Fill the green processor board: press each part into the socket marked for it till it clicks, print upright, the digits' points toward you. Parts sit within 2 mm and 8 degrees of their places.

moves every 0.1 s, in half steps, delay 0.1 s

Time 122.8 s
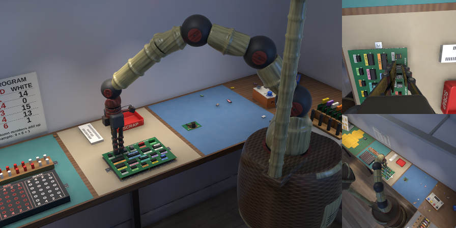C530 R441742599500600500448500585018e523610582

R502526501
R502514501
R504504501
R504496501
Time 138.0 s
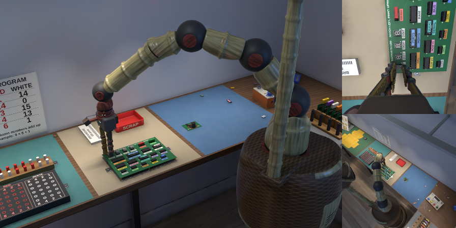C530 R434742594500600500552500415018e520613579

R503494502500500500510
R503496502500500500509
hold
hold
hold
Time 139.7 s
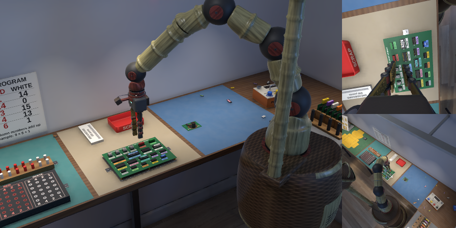C530 R468728609499600500539500408020e545591585

R627498556501520498500
R629498557501520498500
R627498556500520497500
R626498554500520497500
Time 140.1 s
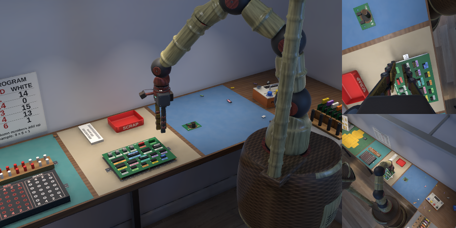C530 R492728620499600500526500404020e559583588

R623498555501520498500
R624498556501522498500
R624498556501522498500
R624496556501522498500
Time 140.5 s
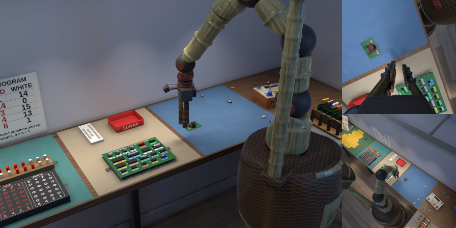C530 R517729630499600500512500401020e573579591

R624496556501522498500
R627498558500522497500
R627500558500522497500
R626500557501522496500
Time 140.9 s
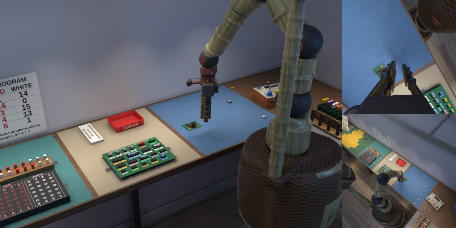C530 R542728641498600499497499400020e585576593

R624498556502520497500
R623496555502520497500
R623496555501522498500
R624498556502522497500
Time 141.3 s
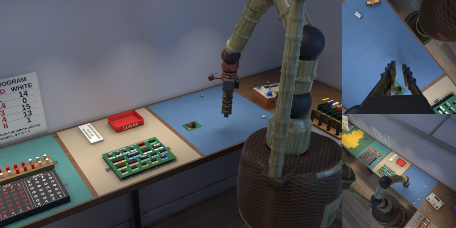C530 R566728652499600499483499402020e594575596

R626498557501520496500
R627498558501520496500
R627498558500520497500
R627498556501518498500
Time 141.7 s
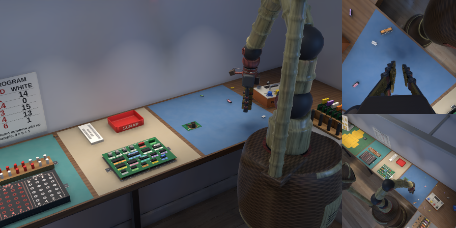C530 R591728663499600499468499405020e603576601

R623498555502516497500
R623498555501516496500
R624500556501516496500
R626502557502516497500
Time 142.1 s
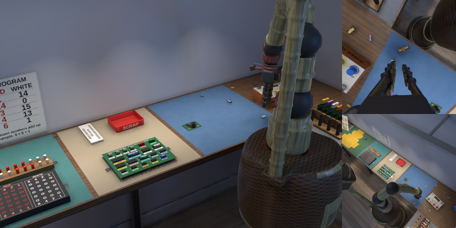C530 R616729673499600499457499410020e613578608

R620510552502514497500
R609520546500512497500
R582536535500508497500
R558544526
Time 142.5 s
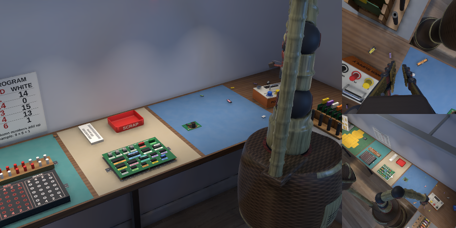C530 R639731684499600499448499414020e623583617

R531546512502502497500
R515538504
R504526498
R502512501
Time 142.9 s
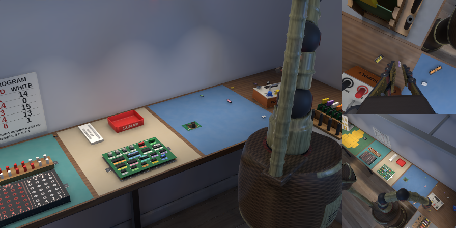C530 R647740687499600499446499416020e628589624

hold
hold
hold
hold
hold
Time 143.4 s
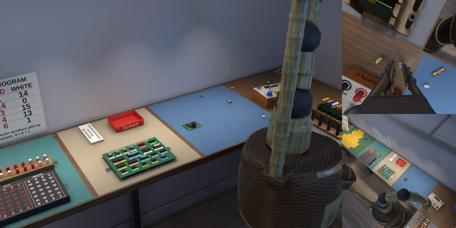C530 R648742688500600500446500416020e628590626

R499498494
R498498493
hold
R498496496
hold
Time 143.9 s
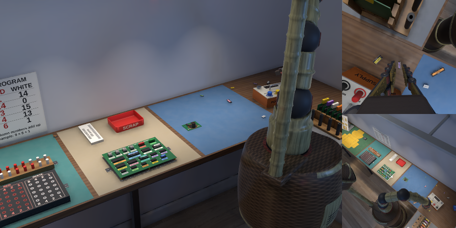C530 R647742687500600500446500416020e628590625

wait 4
R498508499500502500500
R497518500
R497524498
R498518499
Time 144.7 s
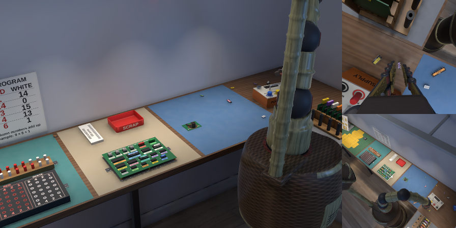C530 R647744687500600500446500416020e628591627

R501512496
R500506497
R500502497
hold
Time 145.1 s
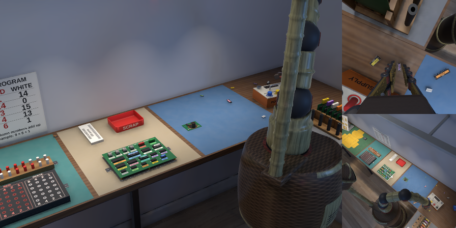C530 R647748687500600500446500416020e629593629

hold
R500496497500500500480
hold
hold
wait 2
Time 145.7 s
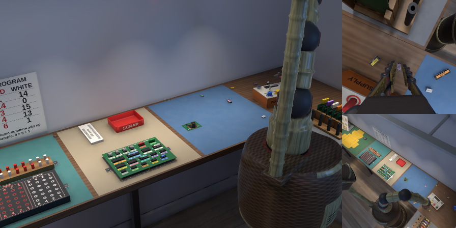C530 R647748687500600500446500416020e629594629

hold
hold
hold
hold
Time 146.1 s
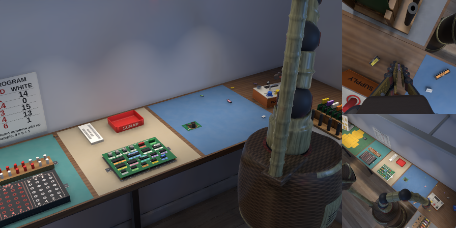C530 R647748687500600500446500416007e629594629

hold
hold
hold
hold
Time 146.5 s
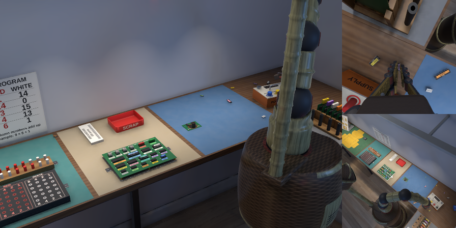C530 R647748687500600500446500416006e629594629

hold
R498466496
R491436493500498500500
R463412478502492501500
R430416457500486500500
